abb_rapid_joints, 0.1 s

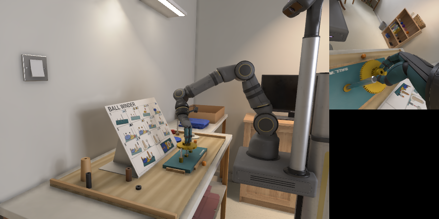R joints -1 18 17 102 33 72 -116, 381 192 106, 0 0 -100, -50 87 0, 20, tips 13 25 104, 20 56 105, 5 58 106. Torso joints 439. Base. Camera 87 1096 391, 40 -90 -15, -91 -41 1
MoveAbsJ [-0.9,18.4,16.7,102.1,32.6,72.1,-116.2], vmax, fine, tool0;
g_MoveTo 20.0;
Set_thumb [13.0,24.8,103.9];
Set_index [20.2,56.3,104.7];
Set_middle [5.4,58.5,105.6];
Set_torso [439.1];
Set_base [0.0,0.0,0.0];

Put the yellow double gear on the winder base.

MoveAbsJ [-0.9,20.2,16.7,103.6,32.7,69.3,-117.9], vmax, fine, tool0;
g_MoveTo 5.1;
Set_thumb [14.9,41.4,98.1];
Set_index [19.0,49.1,102.6];
Set_middle [5.2,49.3,102.3];
Set_base [-0.1,0.0,0.0];
